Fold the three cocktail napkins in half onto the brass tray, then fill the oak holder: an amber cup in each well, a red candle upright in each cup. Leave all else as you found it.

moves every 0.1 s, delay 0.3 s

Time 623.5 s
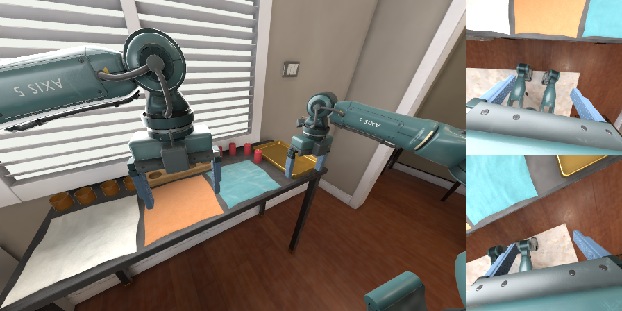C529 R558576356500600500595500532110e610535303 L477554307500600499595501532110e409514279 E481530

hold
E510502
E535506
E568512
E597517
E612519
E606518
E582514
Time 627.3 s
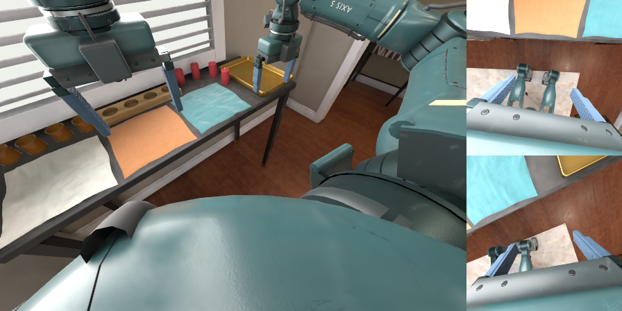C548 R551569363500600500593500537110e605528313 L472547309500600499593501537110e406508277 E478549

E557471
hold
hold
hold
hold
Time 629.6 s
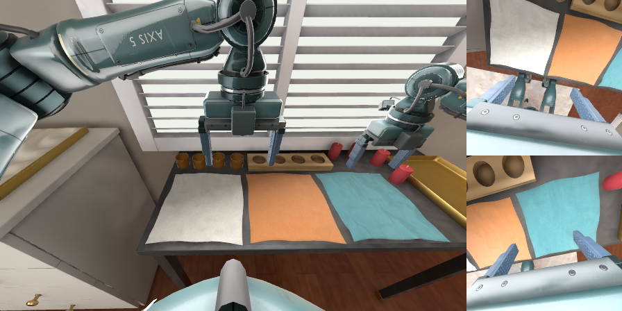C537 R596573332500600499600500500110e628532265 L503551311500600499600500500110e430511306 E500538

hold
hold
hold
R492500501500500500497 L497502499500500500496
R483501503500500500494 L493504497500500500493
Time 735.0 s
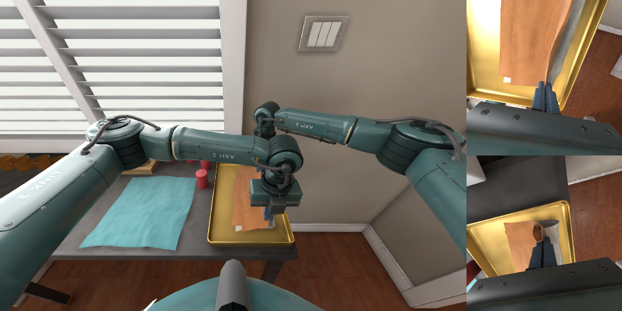C537 R524601357500600500600500499002e582541309 L524601310500600500600500499002e449540313 E500538

R501500500500500500506 L501500500500500500506
R502500500500500500507 L502500500500500500509
R502500500 L502499500
R502500500500500500512 L502499500500500500508
R503500500 L503500500
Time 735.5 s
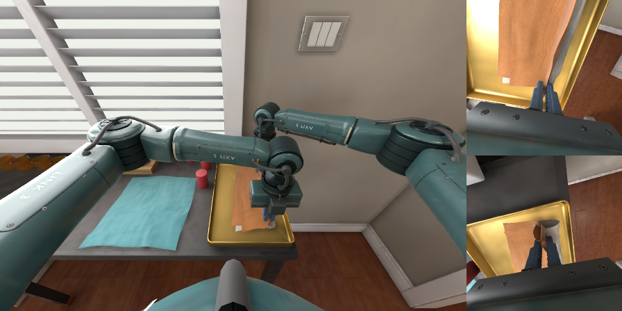C537 R524601357500600500600500499006e582541309 L524601310500600500600500499007e449540313 E500538

R503499500500500500507 L503500500500500500507
R502499500
R501499500500500500503 L501499500500500500503
R501497500 L501497500
R501494500500500500503 L501494500500500500503
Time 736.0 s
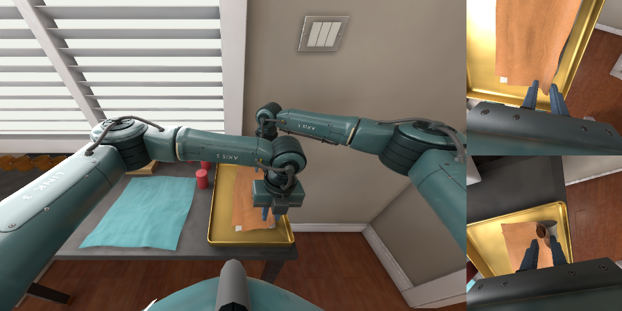C537 R526601357500600500600500499026e583541308 L525601310500600500600500499026e450540313 E500538

R500490500 L501490500
R500488500500500500503 L501487500500500500504
R500486500 L500486500
R500487500500500500505e499489500 L499487499500500500504
R497488499e498489500 L496488499
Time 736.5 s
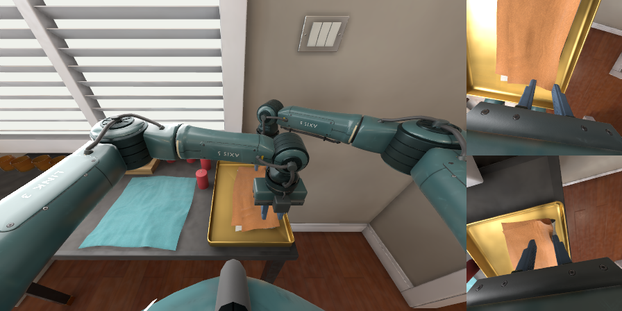C537 R526598357500600500600500499036e583539308 L526598310500600500600500499036e451538313 E500538

R492488498500500500504e494494502 L492489499500500500504
R486488497e489496504 L486489497
R480489496500500500503e486493504 L480489495500500500504
R474488495e483493504 L475488494
R470488494500500500505 L471488494500500500504
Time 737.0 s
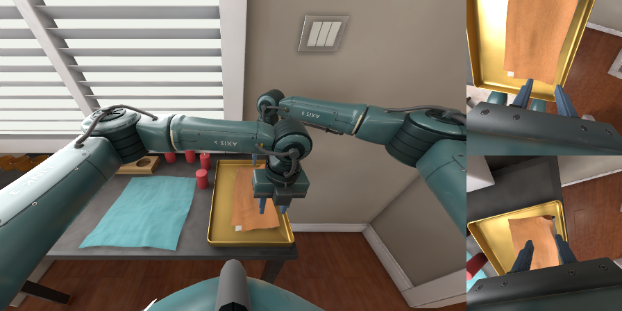C537 R524591356500600500600500499045e581535309 L523591310500600500600500499044e447535313 E500538

R467488493 L467488493
R465489492500500500504 L465489492499500501504
R464489492 L464489492
R464490492500500500503 L464490492500500500504
R466491493 L466491492e466493490
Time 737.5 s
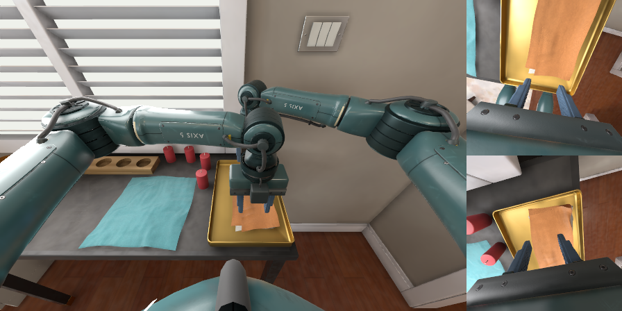C537 R507584353500600500600500499056e569531311 L506584306500600500600500499056e431532312 E500538

R468491493500500500505 L468491492500500500504
R471492494 L471492493
R475494495500500500504 L475494495499500501504
R481495496 L481496496
R487496497 L487497497
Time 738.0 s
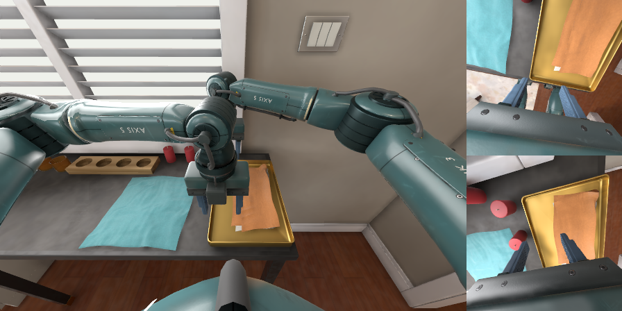C537 R490579349500600500600500499064e553529312 L490579302501600501600499499064e413529307 E500538

L494498498
R498500500 L498499500
hold
hold
hold
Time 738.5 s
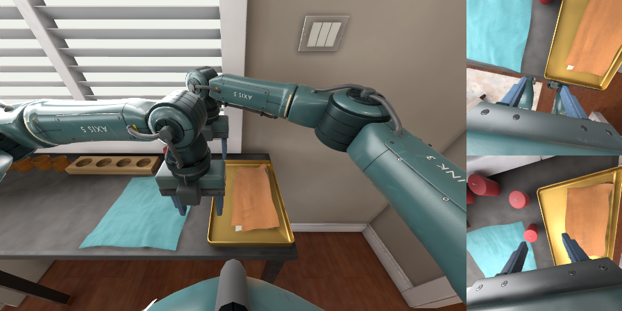C537 R483577348500600500600500499068e548528311 L482577300500600500600500499068e407529304 E500538

B500503500
B500508500
B500514500
B499519500
B499524500
B499528500
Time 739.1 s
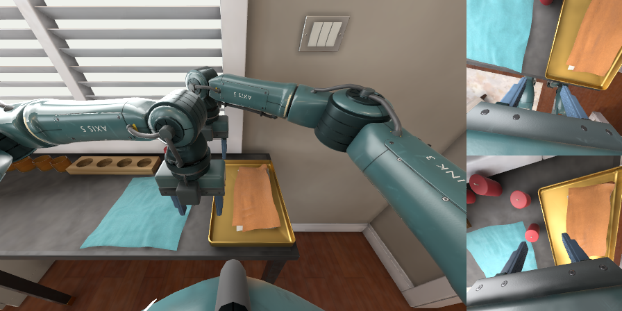C537 R482577348500600500600500499068e547528311 L482577301500600500600500499068e406529304 E500538

R500500500 B500531500
B499533500
B499535500
B499536500
B499537500
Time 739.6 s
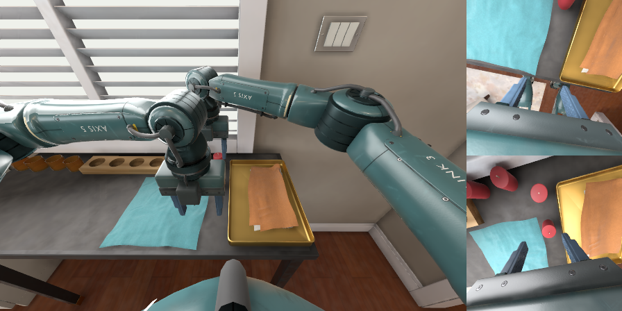C537 R483577348500600500600500499068e546528311 L482577301500600500600500499068e405529304 E500538

B499536500
B499534500
B500531500
B500527500
B499523500
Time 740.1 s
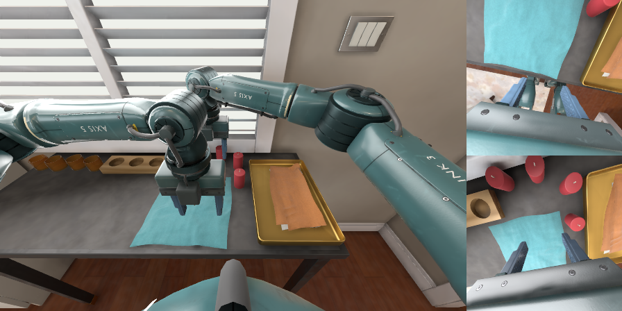C537 R483577348500600500600500499068e546528311 L482577301500600500600500499068e406529304 E500538

B499518500
B500513500
B500508500
hold
hold
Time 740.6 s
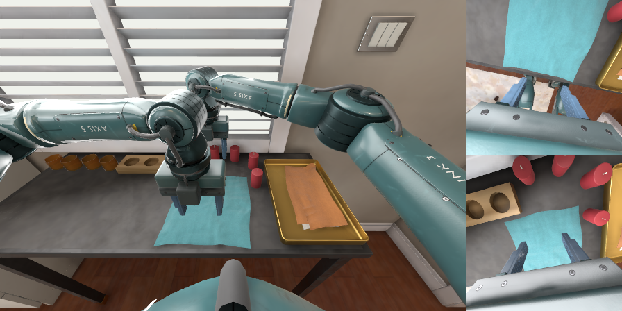C537 R483577348501600500600499499068e547528311 L482577301500600500600500499068e407529304 E500538

hold
hold
hold
R500505500 L500505500
R500510500 L500510500
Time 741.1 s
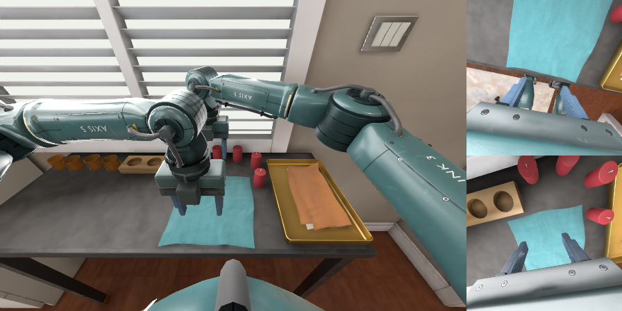C537 R483577348500600500600500499068e548528311 L482577301500600500600500499068e407529304 E500538

R501514500 L500514500
R501516500 L500516500
R501519501 L500519500
R501521501 L499520501
R501522500 L499521501
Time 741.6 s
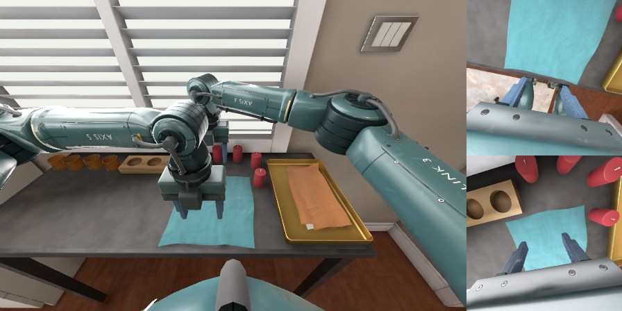C537 R483584348500600500600500499068e548531312 L482584301500600500600500499068e407532305 E500538

R501522500 L500522500
R500522500 L500522500
R500520501 L500520500
R500518500 L500518500
R501515500 L500515500
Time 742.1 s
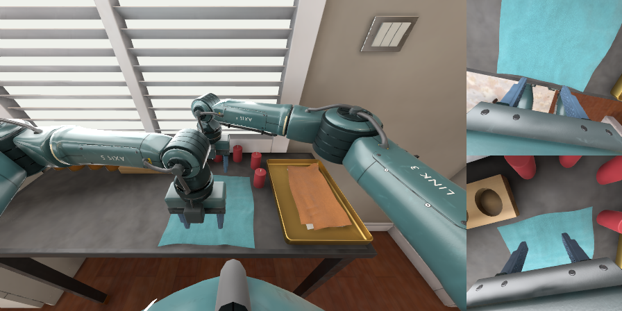C537 R483596348500600500600500499068e549537312 L482596301500600500600500499068e407539305 E500538

R501512500 L500512501
R500508500 L500508501
R500504500 L500504500
hold
hold
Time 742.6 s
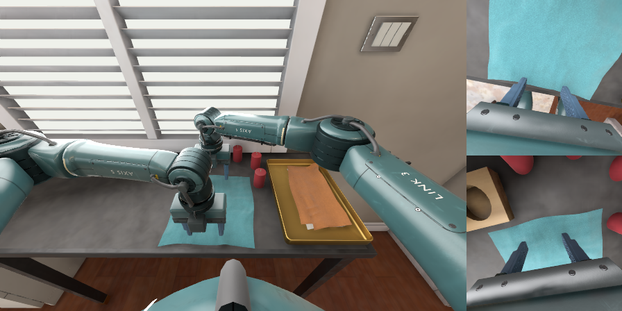C537 R484602348500600500600500499068e549541312 L482602301500600500600500499068e407543305 E500538

hold
R500503500 L500503500
R501506500 L501506500
R501509501 L501508501
R502509501 L501509501
R501509500501500501500 L500509500501499500500
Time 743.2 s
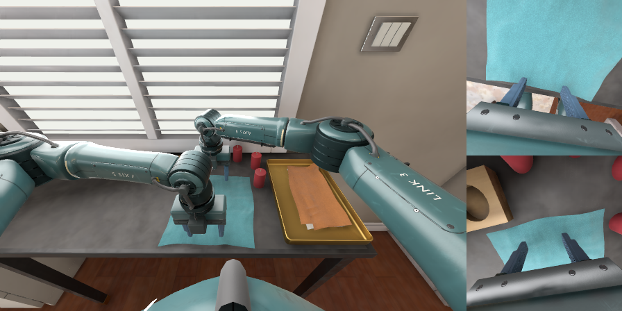C537 R484604348500600500600500499068e549541312 L482604301500600500600500499068e407544305 E500538

R501508500 L500508500
R500506500500500500500 L501506500
R500505500 L500505500
R500504500 L500504500
R500503500 L500503500
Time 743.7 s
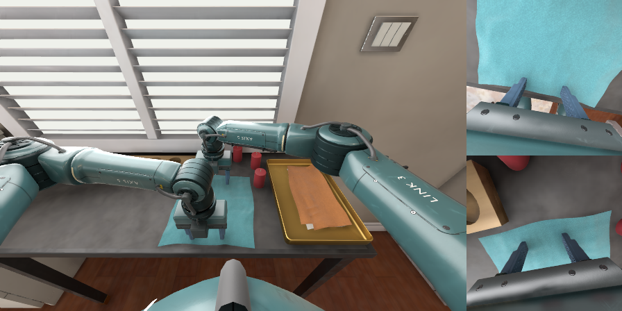C537 R484608348500600500600500499068e550544312 L482608301500600501600500500068e408547305 E500538

L500502500
hold
hold
R500503500500500500493 L500502500499500499493
hold
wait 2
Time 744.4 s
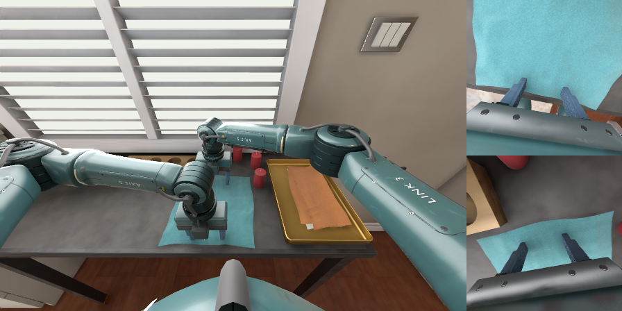C537 R484609348500600500600500499068e550544313 L482609301499600500600501500067e407547305 E500538

R500503500500500500493 L501502500500500499493
hold
hold
hold
R500503499500500500493 L501502500500500499493
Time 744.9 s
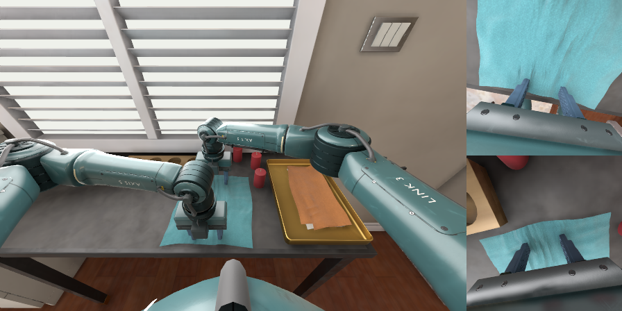C537 R484609349500600501600500499056e550544313 L482609301499600500600501500055e407547305 E500538

hold
hold
hold
R500503500499500500493 L502502500500500499493
hold
R501503500500500500497
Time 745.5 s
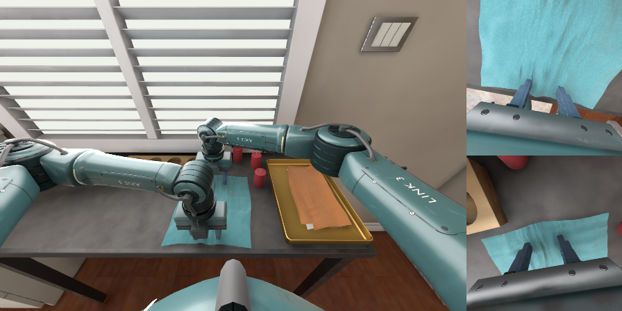C537 R484609348500600501600500499050e550544313 L482609301499600500600501500049e407547305 E500538

L501502500
R500503500500500500495 L501502500500500499493
hold
R500503499
hold
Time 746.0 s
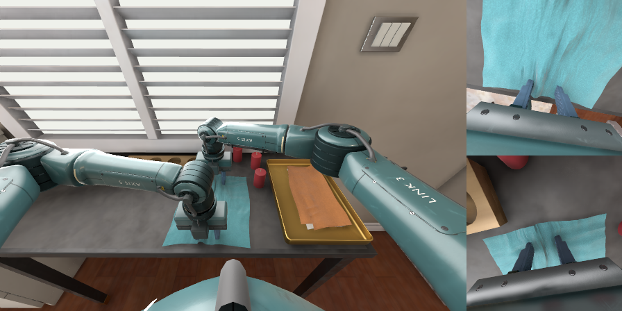C537 R484609348500600501600500499036e550544313 L482609301500600500600500500036e407547305 E500538

R500503499500500500493 L501502500500500499493
hold
hold
hold
R500503500499500500493 L501502501500500500493
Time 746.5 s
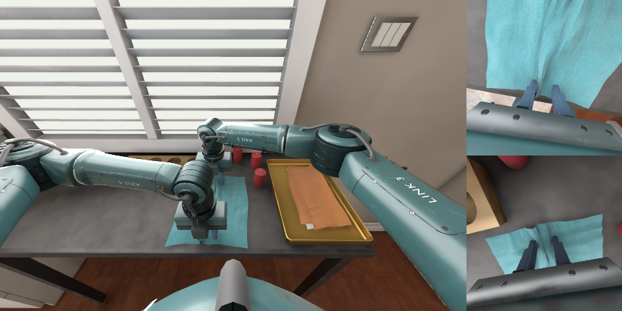C537 R484609348500600501600500499030e550544313 L482609301500600501600500500030e407547305 E500538

hold
R500503500500500500497
hold
R500503500500500500495 L501502500500500499493
hold
hold
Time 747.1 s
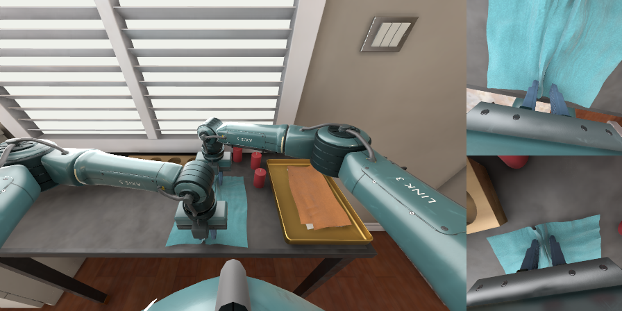C537 R484609348499600501600501499021e550544313 L482609301499600501600501500023e408547305 E500538

hold
R500503499499500500492 L501502500500500499491
R500503499499500500492 L501502500500500499491
R501503500500500500495
L501502500499500500495
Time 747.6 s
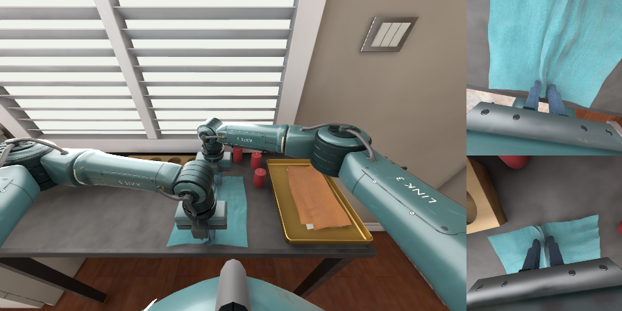C537 R484609348499600500600501499008e550544313 L482609302500600501600500500009e407547305 E500538

hold
hold
hold
R501503500500500499490
hold
hold
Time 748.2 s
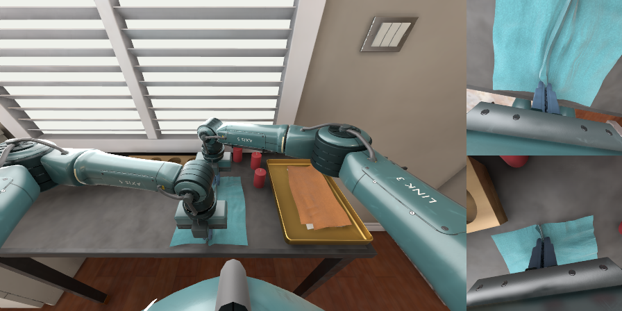C537 R484609348499600500600501499002e550544313 L482609302500600500600500500002e407547305 E500538

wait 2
R501501500 L501500500
R501498500 L501498500
R501495500 L501495500
R500493500 L500493500
R499492500 L500492500
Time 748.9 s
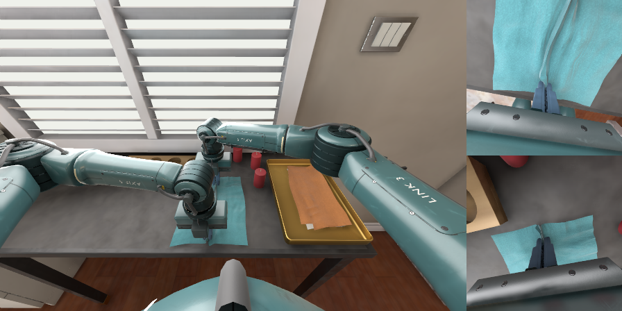C537 R484608348500600500600500500002e550544312 L482608302500600500600500500002e407547305 E500538

R499491500 L500491500e501491501
R500489500 L500490500
R501489500 L500489500
R500487500 L500487500
R499486500e499490500 L499487500
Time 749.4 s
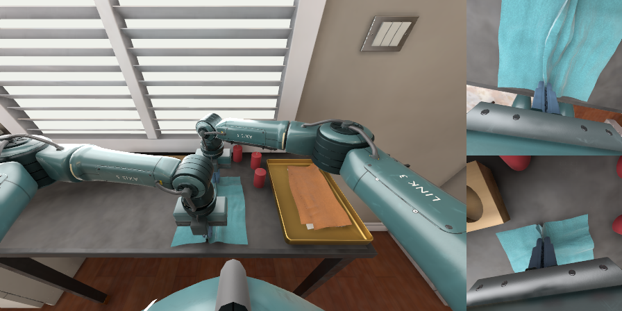C537 R484602348500600500600500499002e550541313 L482602301500600500600500500002e407542305 E500538

R500483501e499489500 L499484500
R500482501e501489499 L500482501
R500481501e500489499 L500480501
R499477501 L500478501
R499476501 L500477501
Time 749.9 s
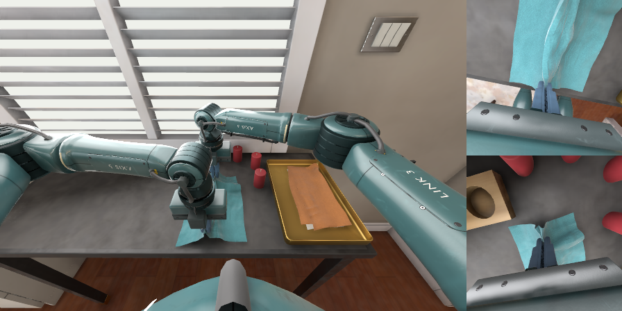C537 R484595348500600501600500500002e550537312 L482596302500600500600500500002e407539305 E500538

R500476501 L501476501
R500476501 L501476501
R500477501 L500477501
R499478501 L500478501
R500478502 L500479501
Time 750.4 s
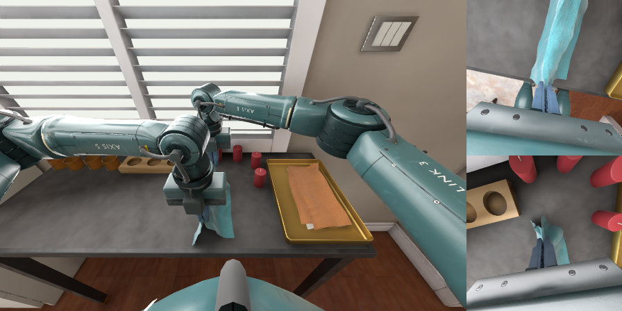C537 R484582349500600501600500499002e550530312 L483583302500600500600500500002e407532304 E500538

R500479503 L501478503
R500479505 L501479504
R500478506 L501478506
R501477507 L501477507
R501478508 L502477508
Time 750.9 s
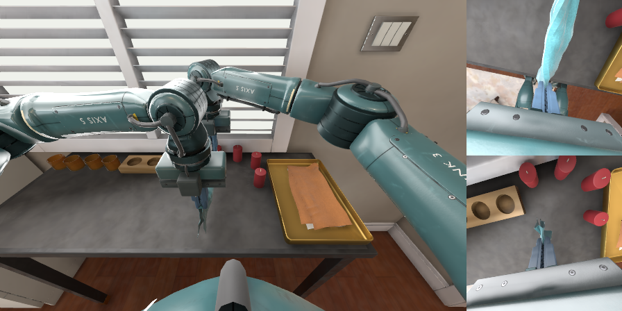C537 R484571350500600500600500500002e547525310 L483571304500600500600500500002e408526304 E500538

R501478509 L502479509
R500480508 L502481509
R501483507 L501483507e503485497
R500488506 L501487506e501482495
R501491504 L501491504501500500500e501487496
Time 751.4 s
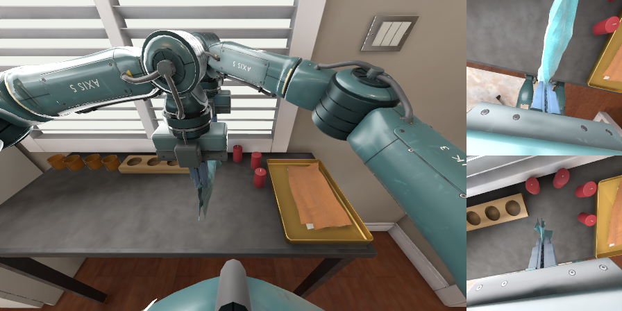C537 R484559354500600500600500500002e542519308 L484559308500600500600500500002e410521304 E500538

Le501492497
hold
L500500500
hold
hold
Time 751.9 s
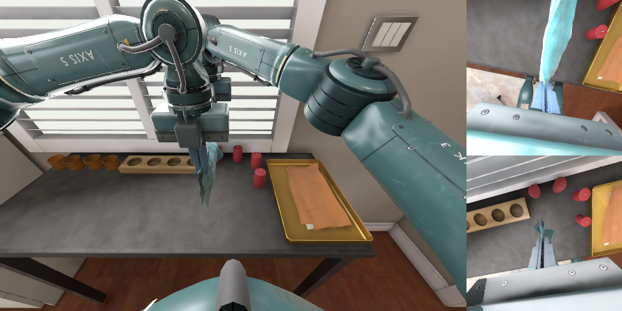C537 R485555356500600501600500500002e539518307 L484555310500600501600500499002e411515302 E500538

hold
hold
B500497500
B500491500
B500484500
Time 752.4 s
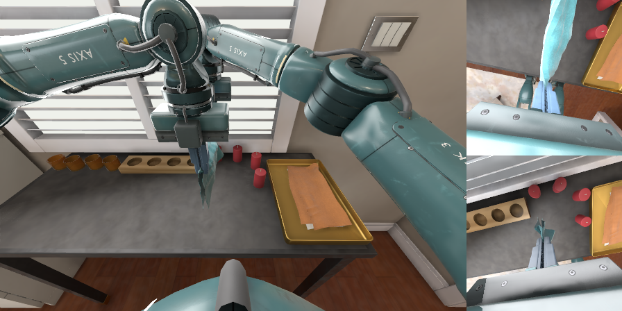C537 R484555356500600501600500500002e539518307 L484555310500600501600500500002e411515302 E500538

B500477500
B500472500
B500469500
B500467500
B500467501
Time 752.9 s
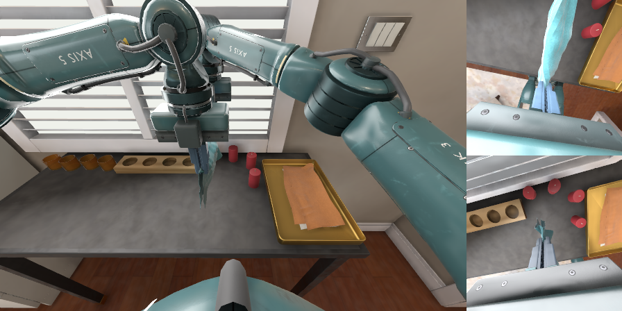C537 R485555356500600501600500500002e541518307 L484555310500600501600500500002e412515302 E500538

B500470501
B500475500
B500482500
R499500500 B500489500
hold
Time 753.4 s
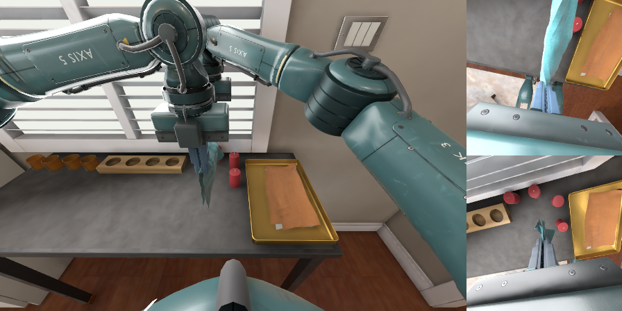C537 R484555356500600501600500500002e540518307 L484555310500600501600500500002e412515302 E500538

B500499500
hold
B500498500
B500496500
B500495500
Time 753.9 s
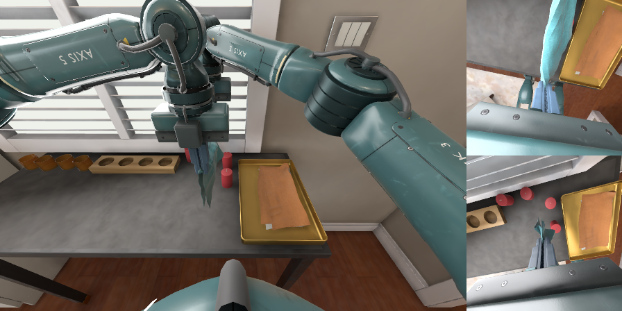C537 R484555356500600501600500500002e539518307 L484555310500600501600500500002e411515302 E500538

B501494500
B501494500
B500493500
B499493500
B500492500
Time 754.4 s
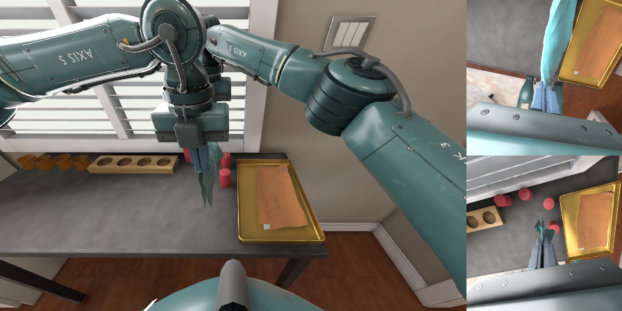C537 R484555356500600501600500500002e539518307 L484555310500600501600500500002e411515302 E500538

B500491500
B500491500
B500490500
B500490500
B500490500
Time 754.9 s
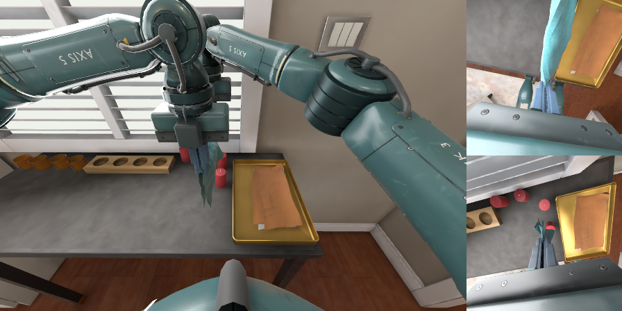C537 R484555356500600501600500500002e539518307 L484555310500600501600500500002e411515302 E500538

B500490500
B500489500
B500489500
B500489500
B500489500
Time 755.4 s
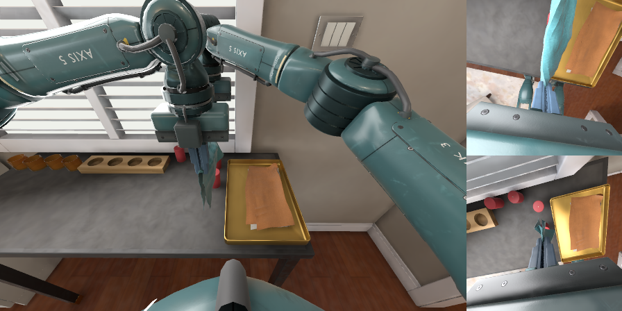C537 R484555356500600501600500500002e539518307 L484555310500600501600500500002e411515302 E500538

B500489500
B500490500
B500490500
B500491500
B500491500
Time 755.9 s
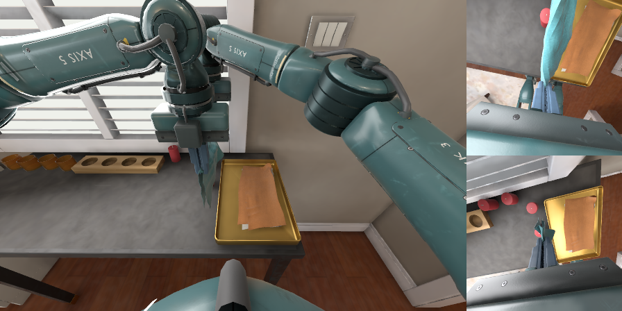C537 R484555356500600501600500500002e539518307 L484555310500600501600500500002e411515302 E500538

B500492500
B500492500
B500493500
B500493500
B500494500
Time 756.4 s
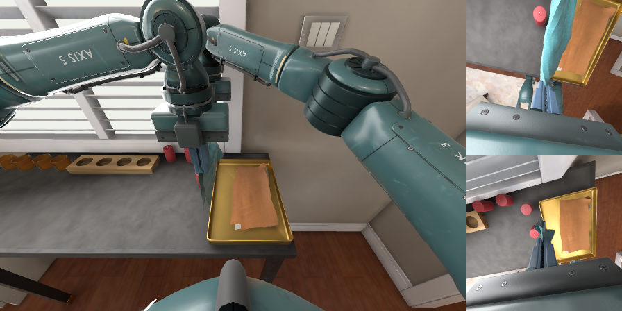C537 R484555356500600501600500500002e539518307 L484555310500600501600500500002e411515302 E500538

B500495500
B500497500
B500498501
B500498501
hold
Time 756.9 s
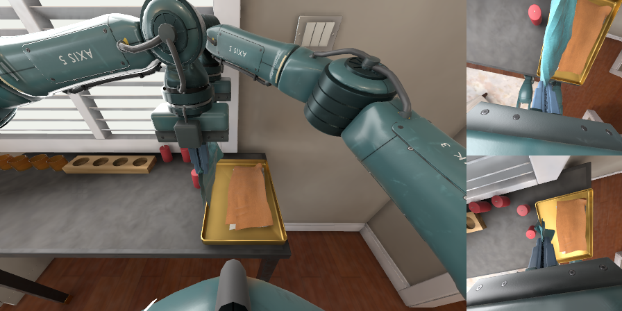C537 R484555356500600501600500500002e539518307 L484555310500600501600500500002e411515302 E500538

hold
hold
hold
hold
hold
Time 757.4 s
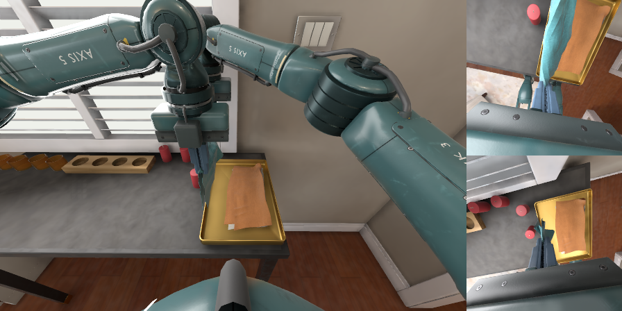C537 R484555356500600501600500500002e539518307 L484555310500600501600500500002e411515302 E500538

hold
hold
hold
hold
hold
